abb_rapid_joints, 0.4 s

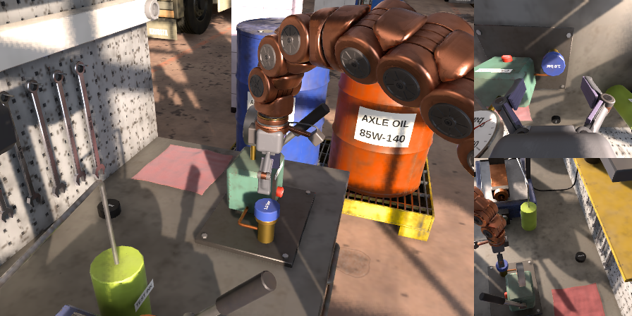R joints -19 8 -15 18 27 27 138, 459 327 183, 0 0 -100, -94 33 0, 96. Torso joints 588. Camera -258 441 648, 87 -5 -49, -5 -100 1
MoveAbsJ [-19.5,8.2,-15.0,17.7,27.2,27.4,138.3], vmax, fine, tool0;
g_MoveTo 96.0;
Set_torso [588.1];

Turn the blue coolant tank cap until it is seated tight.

MoveAbsJ [-19.2,8.2,-15.0,17.3,27.0,27.9,138.6], vmax, fine, tool0;
